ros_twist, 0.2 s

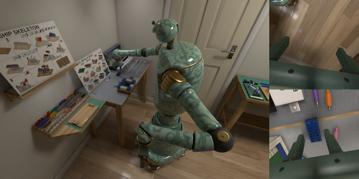R 535 -460 53, 1 0 -100, -97 25 -1, 46. L 215 469 84, 0 0 -100, 0 100 0, 110. Base. Camera 227 824 792, 8 -79 -61, -100 -10 0

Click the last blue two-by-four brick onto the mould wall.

right_twist: {linear: {x: 0.002, y: -0.002, z: -0.034}, angular: {x: 0.00, y: 0.00, z: 0.00}}
right_gripper: {position: 0.046}
left_twist: {linear: {x: 0.000, y: 0.000, z: 0.000}, angular: {x: 0.00, y: 0.00, z: 0.00}}
left_gripper: {position: 0.110}
cmd_vel: {linear: {x: 0.000, y: 0.000}, angular: {z: 0.00}}
